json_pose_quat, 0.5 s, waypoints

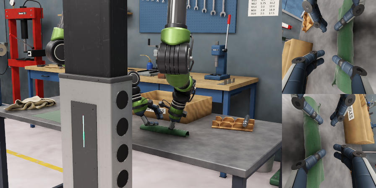R 346 -46 48, 61 45 -65, 72 3 70, 19, tips 0 -16 144, 12 20 147, -12 19 147. L 341 45 48, 65 -40 -65, -72 -3 -69, 19, tips 0 17 144, 12 -19 147, -12 -20 146. Base. Camera -1011 -862 458, 79 59 -17, 60 -80 0
{"right": {"position": [0.346, -0.046, 0.048], "rotation": [0.109, 0.568, 0.709, 0.403], "gripper": 0.019, "thumb": [0.000, -0.016, 0.144], "index": [0.012, 0.020, 0.147], "middle": [-0.012, 0.019, 0.147]}, "left": {"position": [0.341, 0.045, 0.048], "rotation": [0.124, -0.597, 0.684, -0.400], "gripper": 0.019, "thumb": [0.000, 0.017, 0.144], "index": [0.012, -0.019, 0.147], "middle": [-0.012, -0.020, 0.146]}, "base": [0.000, 0.000, 0.000]}

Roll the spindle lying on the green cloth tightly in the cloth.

{"right": {"position": [0.387, -0.045, 0.042], "rotation": [0.110, 0.568, 0.710, 0.403], "gripper": 0.028, "thumb": [0.000, -0.026, 0.146], "index": [0.012, 0.019, 0.147]}, "left": {"position": [0.383, 0.047, 0.042], "rotation": [0.124, -0.597, 0.685, -0.399], "gripper": 0.027, "thumb": [0.000, 0.025, 0.147], "index": [0.012, -0.020, 0.147], "middle": [-0.012, -0.019, 0.147]}}
